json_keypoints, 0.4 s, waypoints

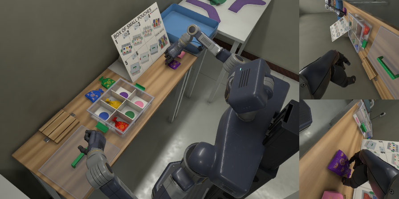R 540 -424 15, 34 -3 -94, 8 100 0, 32, tips 15 14 124, 15 79 125, 6 43 74, -10 40 66, -22 39 60. L 495 358 192, 81 8 -58, -10 100 0, 24, tips 15 -20 124, 15 -74 126, 6 -43 74, -10 -40 66, -21 -39 60. Base. Camera 97 636 1086, 28 -54 -79, -83 -55 9
{"right": {"points": [498.3, -420.6, 127.7, 537.5, -450.4, 15.2, 541.8, -398.3, 15.0], "thumb": [14.9, 13.9, 124.0], "index": [15.2, 78.9, 125.4], "middle": [6.1, 43.4, 74.3], "ring": [-9.8, 40.2, 65.9], "little": [-21.6, 39.3, 59.7]}, "left": {"points": [397.3, 348.6, 261.6, 492.8, 379.8, 192.3, 497.0, 335.9, 192.4], "thumb": [14.8, -19.6, 124.4], "index": [14.9, -73.9, 125.7], "middle": [6.5, -43.5, 74.3], "ring": [-9.7, -40.2, 65.8], "little": [-21.4, -39.3, 59.5]}, "base": [0.0, 0.0, 0.000]}

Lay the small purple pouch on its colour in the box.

{"right": {"points": [498.3, -420.5, 127.7, 537.9, -445.4, 15.2, 541.4, -403.1, 15.1], "thumb": [15.0, 20.9, 124.1], "index": [15.1, 71.7, 125.4], "ring": [-9.9, 40.5, 64.4], "little": [-21.0, 39.0, 59.4]}, "left": {"points": [397.1, 349.4, 261.3, 492.5, 380.7, 192.0, 496.7, 336.9, 192.1], "thumb": [14.9, -19.4, 124.4], "index": [14.8, -74.0, 125.7], "middle": [6.4, -43.4, 74.3], "ring": [-9.7, -40.1, 65.6], "little": [-20.7, -39.4, 58.1]}, "base": [0.4, 0.3, 0.001]}
